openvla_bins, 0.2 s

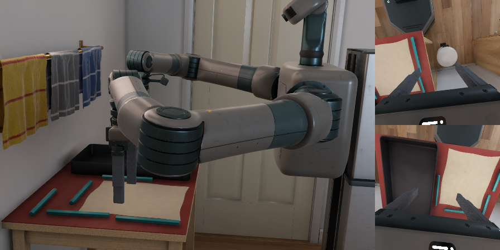R -167 39 1458, -3 97 23, -11 23 -97, 128. L -155 158 1051, -3 97 23, -11 22 -97, 116. Base. Camera 539, 3 -97 -23

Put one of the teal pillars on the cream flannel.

128 128 128 128 128 128 255 135 133 145 128 128 128 187 128 128 128
